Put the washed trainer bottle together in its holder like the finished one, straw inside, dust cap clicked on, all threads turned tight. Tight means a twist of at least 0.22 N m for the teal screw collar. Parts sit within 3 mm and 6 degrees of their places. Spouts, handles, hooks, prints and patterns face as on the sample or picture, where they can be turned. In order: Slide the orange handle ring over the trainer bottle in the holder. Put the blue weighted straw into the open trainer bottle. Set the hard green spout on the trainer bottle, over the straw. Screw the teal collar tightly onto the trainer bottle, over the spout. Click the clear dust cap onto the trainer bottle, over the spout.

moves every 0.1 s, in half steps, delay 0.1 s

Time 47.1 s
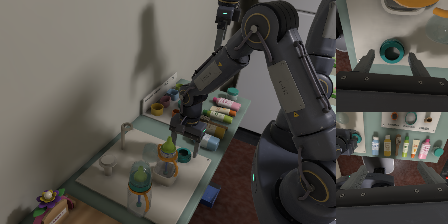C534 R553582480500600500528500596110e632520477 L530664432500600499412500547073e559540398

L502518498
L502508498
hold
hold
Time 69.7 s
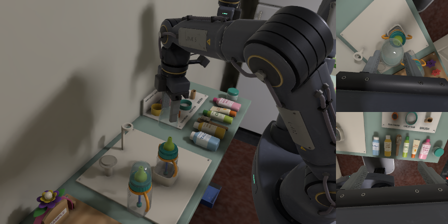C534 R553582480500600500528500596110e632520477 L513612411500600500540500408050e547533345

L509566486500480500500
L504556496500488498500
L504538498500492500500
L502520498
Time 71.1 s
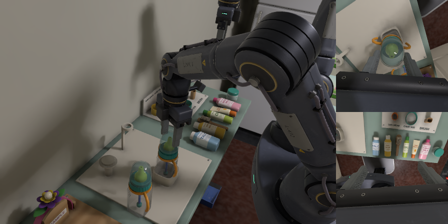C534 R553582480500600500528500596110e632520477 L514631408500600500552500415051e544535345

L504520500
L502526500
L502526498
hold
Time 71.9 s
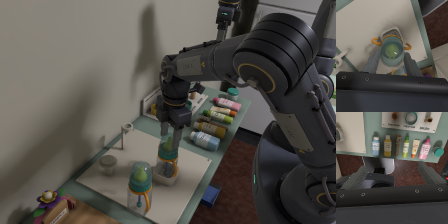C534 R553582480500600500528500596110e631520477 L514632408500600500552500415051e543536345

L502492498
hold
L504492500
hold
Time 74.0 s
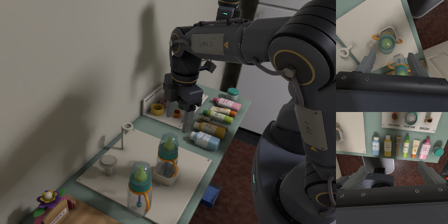C534 R553582480500600500528500596110e632520477 L519612404500600500553500415068e555528339

L519478487
L510490494
hold
hold
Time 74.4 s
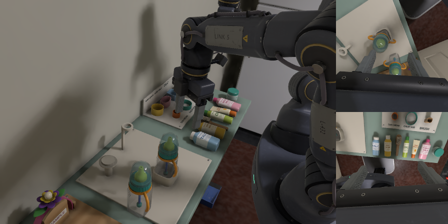C534 R553582480500600500528500596110e631520477 L524607402500600500552500415068e560526336

hold
hold
hold
hold
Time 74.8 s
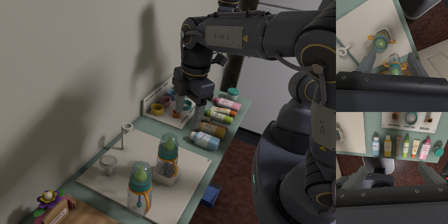C534 R553582480500600500528500596110e631520477 L524607402500600500552500415068e560526336

hold
hold
hold
hold
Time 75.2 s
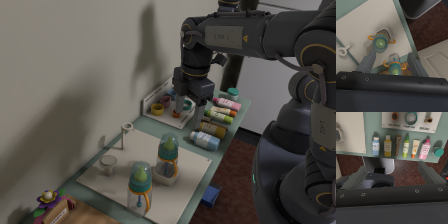C534 R553582480500600500528500596110e632520477 L524607402500600500552500415068e560526336

done
